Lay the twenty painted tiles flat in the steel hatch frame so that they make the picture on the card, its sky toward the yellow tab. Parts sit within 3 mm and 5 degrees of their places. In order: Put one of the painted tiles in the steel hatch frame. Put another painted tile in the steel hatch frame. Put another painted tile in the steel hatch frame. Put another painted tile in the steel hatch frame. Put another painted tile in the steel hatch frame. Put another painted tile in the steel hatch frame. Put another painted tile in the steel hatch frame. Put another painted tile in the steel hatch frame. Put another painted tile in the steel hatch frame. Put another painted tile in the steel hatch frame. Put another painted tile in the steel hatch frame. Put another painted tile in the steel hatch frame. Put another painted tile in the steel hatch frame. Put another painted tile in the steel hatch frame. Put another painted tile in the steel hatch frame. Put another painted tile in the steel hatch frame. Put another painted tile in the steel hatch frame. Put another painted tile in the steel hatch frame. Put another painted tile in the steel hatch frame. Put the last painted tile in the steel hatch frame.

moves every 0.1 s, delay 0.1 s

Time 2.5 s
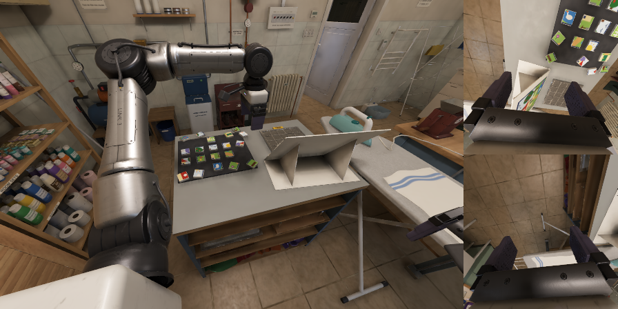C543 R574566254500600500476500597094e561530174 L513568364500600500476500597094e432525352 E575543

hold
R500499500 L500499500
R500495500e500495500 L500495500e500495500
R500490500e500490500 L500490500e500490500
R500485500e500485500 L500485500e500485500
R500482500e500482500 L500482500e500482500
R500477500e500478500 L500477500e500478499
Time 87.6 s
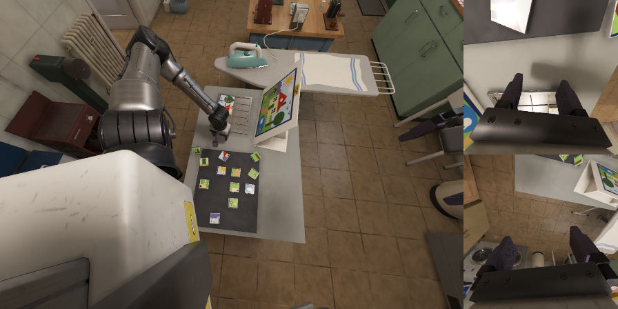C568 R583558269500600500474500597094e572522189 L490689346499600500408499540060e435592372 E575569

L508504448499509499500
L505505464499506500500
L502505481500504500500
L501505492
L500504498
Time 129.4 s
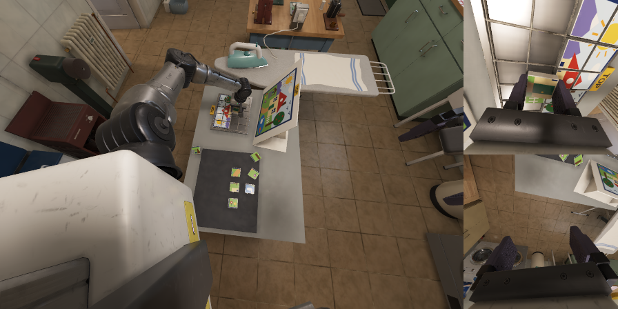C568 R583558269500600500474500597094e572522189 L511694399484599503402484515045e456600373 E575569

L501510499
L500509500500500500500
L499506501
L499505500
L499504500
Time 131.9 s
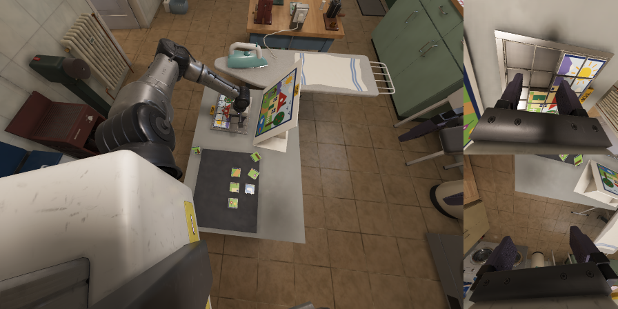C568 R583558269500600500474500597094e572522189 L510689374488599502402488513060e450594375 E575569

L499498434499499498500
L498499434499499497500
L498500434499499497500
L498501434499499498500
L499500434499499498500
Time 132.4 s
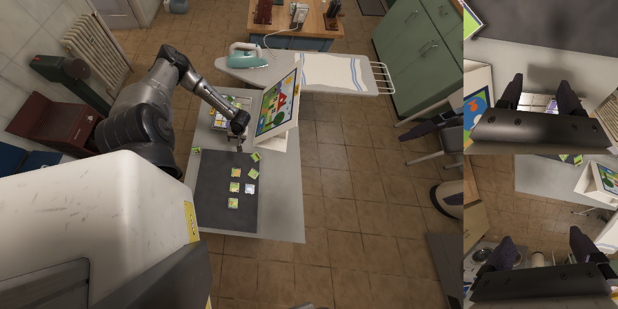C568 R583558269500600500474500597094e572522189 L509688340492600501401492512060e451600372 E575569

L498500434500499497500
L498501434500499497500e511534484
L498502434499499497500
L499502435499499498500
L498503435500499498500
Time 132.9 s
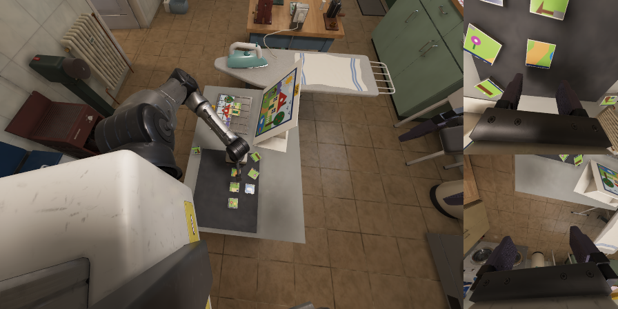C568 R583558269500600500474500597094e572522189 L508689306497600500401497510060e456619363 E575569

L499503440500499498500
L499504451500499498500e511532472
L499505468
L499505483500500499500
L499505492
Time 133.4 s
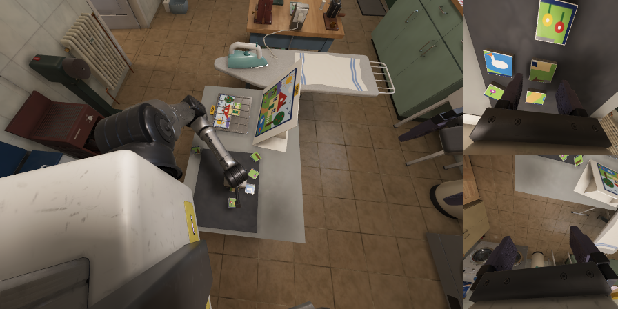C568 R583558269500600500474500597094e572522189 L508691285500600501400500509060e460634350 E575569

L500504498
L500503500
hold
L500501500
hold
hold
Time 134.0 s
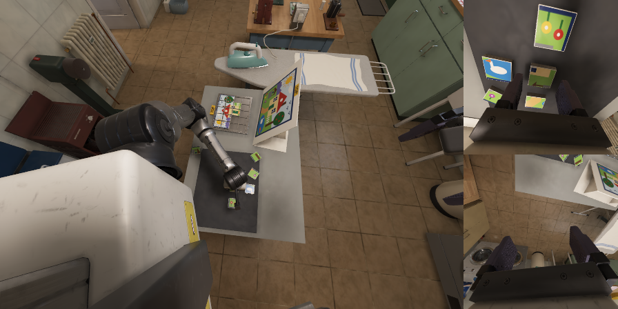C568 R583558269500600500474500597094e572522189 L508692284500600500400500509060e460634349 E575569

hold
L499506500
L499512499499501500500
L499515499
L500513499500501500500
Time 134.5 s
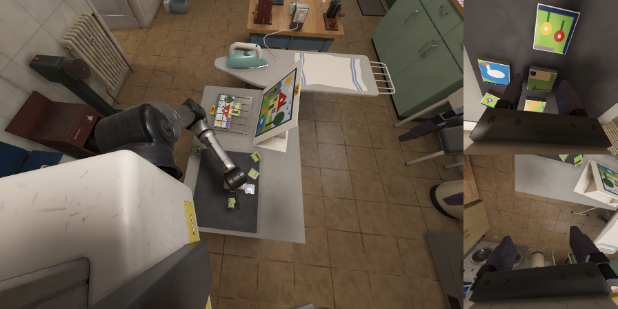C568 R583558269500600500474500597094e572522189 L507696284500600499400500510060e460635348 E575569

L500509500
L500505500
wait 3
L500500500500500500476
hold
hold
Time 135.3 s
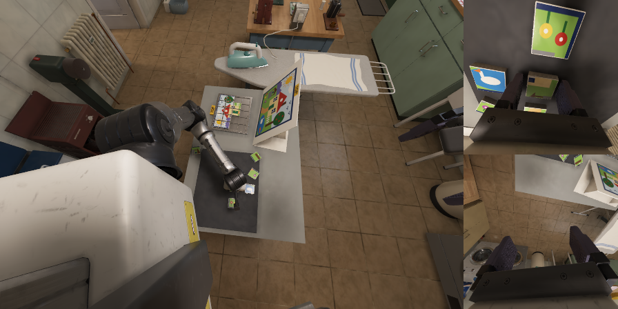C568 R583558269500600500474500597094e572522189 L507699284500600500401500510060e459636348 E575569

hold
hold
hold
hold
hold
L501496502500501500500
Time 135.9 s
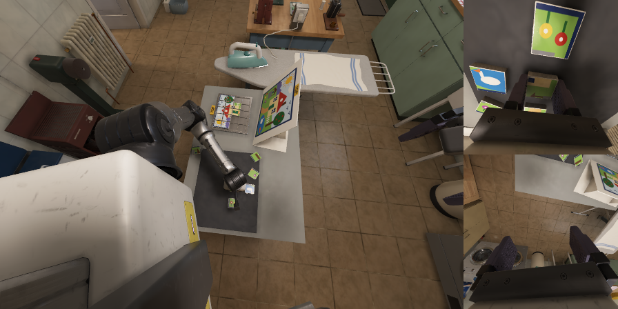C568 R583558269500600500474500597094e572522189 L507699284500600500401500510045e459636348 E575569

L501489506500503500500
L501484514500510500500
L501483523500521499500
L501486532500530499500e504467531
L501489538499535499500
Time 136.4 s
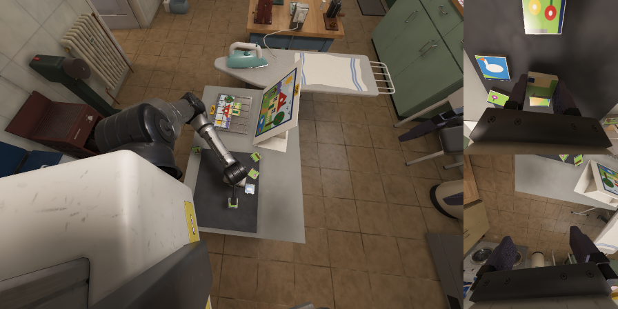C568 R583558269500600500474500597094e572522189 L508692292501600500407501536045e460627356 E575569

L501492542499537499500
L500495542499538499500
L501497542498539499500
L501498543498539499500
L501498544498539499500
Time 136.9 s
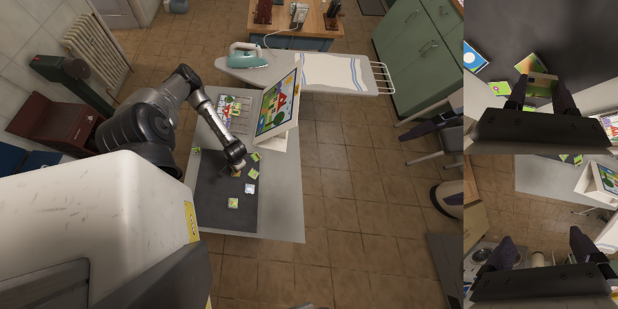C568 R583558269500600500474500597094e572522189 L508690314502600496450504586045e458607370 E575569

L501499543499539499500
L501500542498538499500
L501500542498539500500
L500500543498539500500
L500500543499539500500
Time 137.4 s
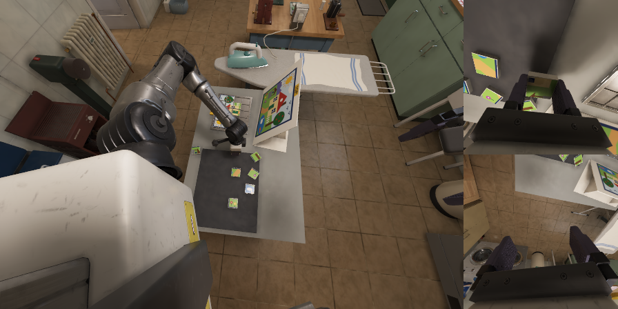C568 R583558269500600500474500597094e572522189 L509689336498600492515508598045e455594375 E575569

L500500544499539500500
L500500543499539501500
L501500544499539501500
L501501543499539501500
L500501544499539501500
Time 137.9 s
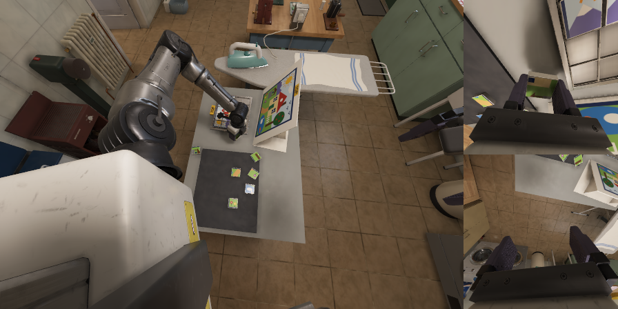C568 R583558269500600500474500597094e572522189 L509690356492599493569511571045e454589376 E575569

L500501544499540502500
L500501544500539502500e507497501
L501503544500539502500
L501504540500536501500
L500505532500530501500
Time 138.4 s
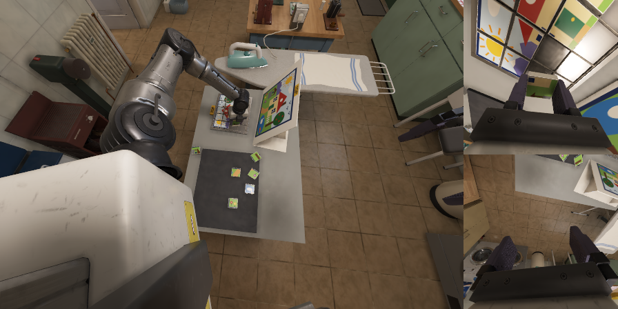C568 R583558269500600500474500597094e572522189 L509691380485599499599515506045e457589377 E575569

L500505522501521501500
L501504513501511501500
L500504505500505500500
L500504501
L499503500
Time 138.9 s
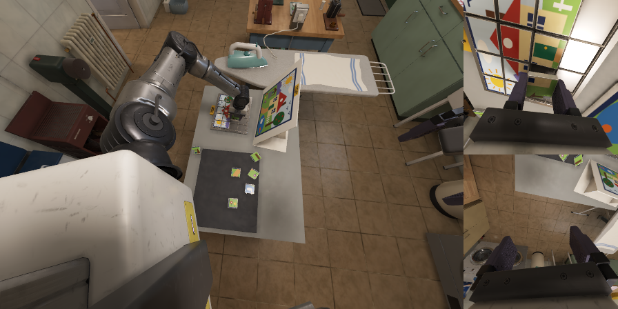C568 R583558269500600500474500597094e572522189 L509693387485599503598515485045e458590376 E575569

hold
L500501500
hold
L500500500
hold
hold
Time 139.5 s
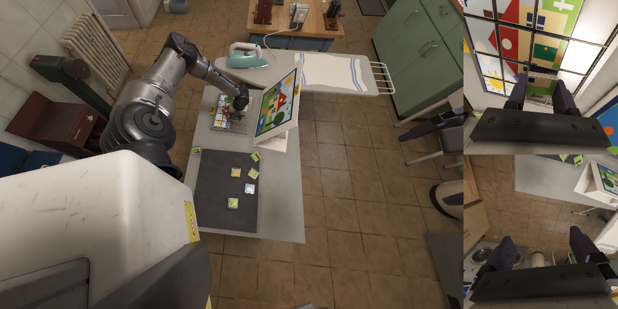C568 R583558269500600500474500597094e572522189 L509694387485599503598515485045e459590376 E575569

L501504500
L502507500500500501500
L501509499
L499508500
L498507500
L499505500
